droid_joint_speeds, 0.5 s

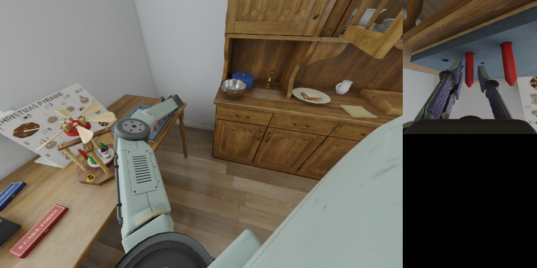R joints 1 97 113 55 120 60 -82, 1004 -263 63, 72 13 -68, -18 98 0, 27. Torso joints 602. Base. Head -35 43. Camera 224 -47 597, 60 -42 -68, -57 -82 0

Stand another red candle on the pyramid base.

[-0.01, 0.00, 0.00, 0.02, 0.02, -0.01, -0.03, 0.92, 0.000, 0.000, 0.000, 0.000, 0.00, 0.00]
